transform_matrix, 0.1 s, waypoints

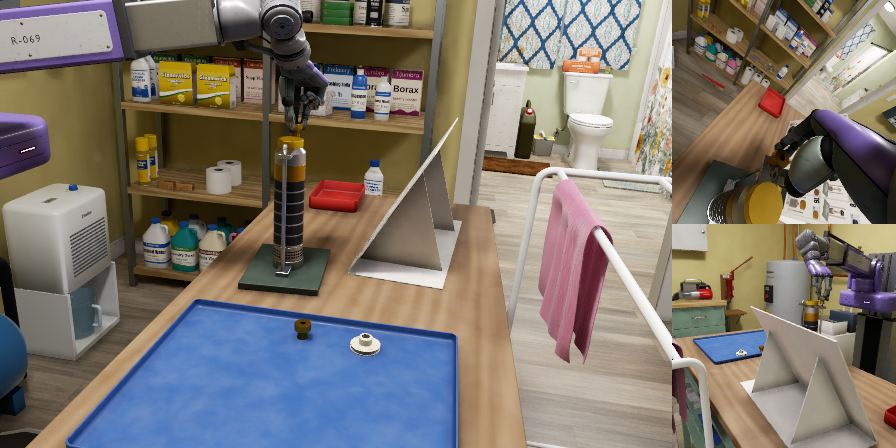R 620 266 291, 0 0 -100, 14 99 0, 19, tips 15 30 122, 24 64 123, 6 64 123, -8 29 65, -17 31 57. Base. Camera 908 -838 503, -17 92 -34, 98 19 5
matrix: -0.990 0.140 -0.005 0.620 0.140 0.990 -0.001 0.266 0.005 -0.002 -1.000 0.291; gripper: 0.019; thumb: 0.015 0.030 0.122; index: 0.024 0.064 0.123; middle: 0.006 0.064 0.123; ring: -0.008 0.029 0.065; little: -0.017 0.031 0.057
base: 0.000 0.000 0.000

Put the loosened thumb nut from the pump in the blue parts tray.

matrix: -0.988 0.155 -0.004 0.622 0.155 0.988 -0.001 0.257 0.003 -0.002 -1.000 0.315; gripper: 0.004; thumb: 0.016 0.044 0.117; index: 0.023 0.056 0.121; middle: 0.006 0.059 0.121; ring: -0.008 0.029 0.063; little: -0.016 0.031 0.058
base: 0.000 -0.001 0.000
